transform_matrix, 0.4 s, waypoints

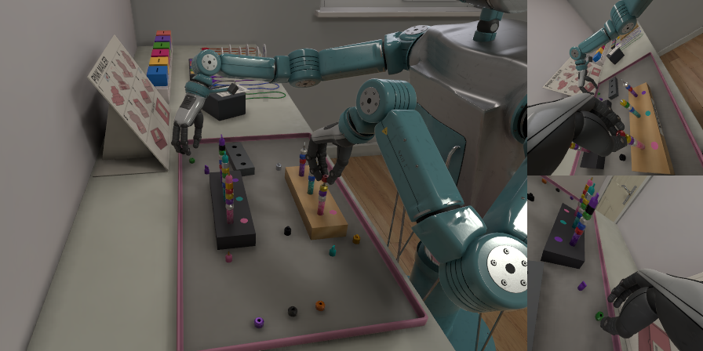R 703 -234 55, 0 1 -100, 65 76 0, 27, tips 15 26 124, 24 68 125, 7 68 125. L 434 77 137, 1 0 -100, -49 87 -1, 8, tips 15 -35 124, 24 -59 125, 6 -58 126. Base. Camera 686 693 547, -17 -83 -54, -98 18 3
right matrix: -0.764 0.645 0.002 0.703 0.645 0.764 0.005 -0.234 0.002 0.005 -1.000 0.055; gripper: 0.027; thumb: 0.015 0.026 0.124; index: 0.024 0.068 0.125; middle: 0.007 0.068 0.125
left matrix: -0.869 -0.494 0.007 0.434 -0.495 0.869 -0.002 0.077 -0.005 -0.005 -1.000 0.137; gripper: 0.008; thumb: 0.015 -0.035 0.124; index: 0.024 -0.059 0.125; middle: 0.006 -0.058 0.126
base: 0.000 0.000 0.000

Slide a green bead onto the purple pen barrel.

right matrix: -0.764 0.645 0.002 0.702 0.645 0.764 0.005 -0.234 0.002 0.005 -1.000 0.032; index: 0.024 0.067 0.125
left matrix: -0.869 -0.495 0.007 0.434 -0.495 0.869 -0.003 0.077 -0.005 -0.006 -1.000 0.130; gripper: 0.000; thumb: 0.016 -0.043 0.122; index: 0.023 -0.056 0.124; middle: 0.006 -0.053 0.124
